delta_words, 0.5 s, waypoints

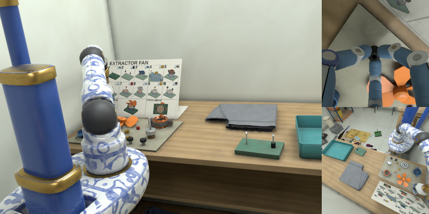R -320 549 1628, 1 100 0, 98 -1 -22, 10, tips 0 -14 145, 10 6 145, -12 6 145. Base. Camera 595, -3 32 95, 99 10 0

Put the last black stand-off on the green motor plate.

R right 150 up 61 near 116 tipnear 1 ccw 4 close 10t500508496i490495494m510494494 B500500500
